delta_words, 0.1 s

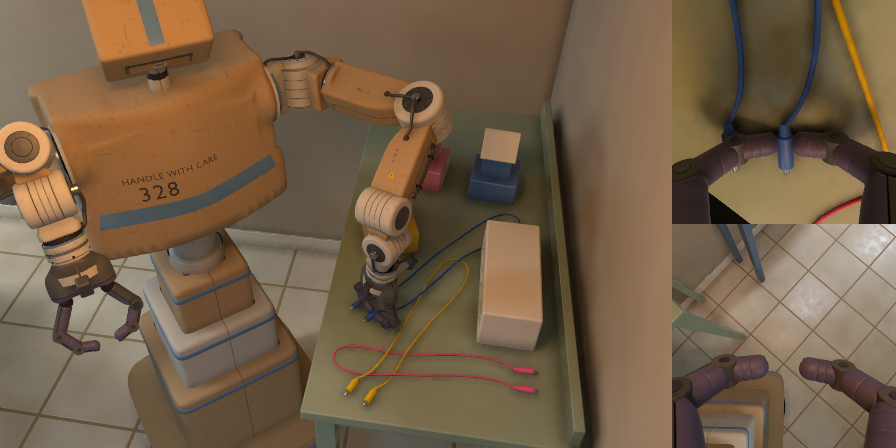R -351 793 588, 24 90 -38, -87 2 -49, 22, tips 0 -19 130, 0 19 130. L 55 1057 850, -7 99 9, 61 12 -78, 9, tips 0 14 129, 0 -12 130. Base. Camera 1056, -1 68 73, 100 2 0

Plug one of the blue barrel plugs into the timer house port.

R right 0 close 1t500500500i500500500 L down 2 tipaway 0 close 9t500483489i500525480 B500500500
